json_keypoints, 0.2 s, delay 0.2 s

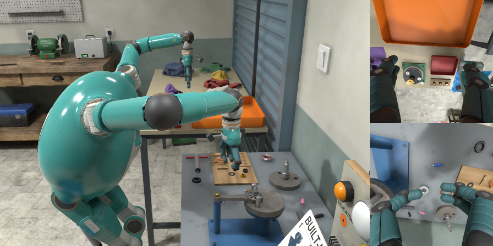R 493 -243 159, 3 1 -100, -22 98 0, 32, tips 0 -25 129, 12 24 130, -12 24 130. L 362 499 252, 1 0 -100, 0 -100 0, 126, tips 0 75 145, 12 -74 147, -12 -74 147. Base. Camera 344 -1220 726, 0 92 -38, 100 -1 -2
{"right": {"points": [489.9, -243.8, 279.1, 498.7, -268.3, 159.1, 487.2, -217.6, 159.2], "thumb": [0.0, -25.0, 129.2], "index": [11.5, 24.0, 130.4], "middle": [-11.5, 24.1, 130.4]}, "left": {"points": [361.0, 499.4, 372.3, 362.1, 425.9, 252.6, 361.9, 572.0, 252.0], "thumb": [0.0, 75.1, 145.4], "index": [11.5, -74.1, 146.5], "middle": [-11.5, -74.1, 146.5]}, "base": [0.0, 0.0, 0.000]}

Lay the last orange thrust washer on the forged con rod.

{"right": {"points": [491.6, -140.5, 252.0, 504.0, -162.4, 131.8, 482.5, -115.1, 132.2], "thumb": [0.0, -25.4, 129.3], "index": [11.5, 24.1, 130.3], "middle": [-11.5, 24.2, 130.3]}, "left": {"points": [361.1, 499.4, 372.2, 362.3, 425.8, 252.6, 362.0, 571.9, 251.9]}, "base": [0.2, -0.2, 0.000]}
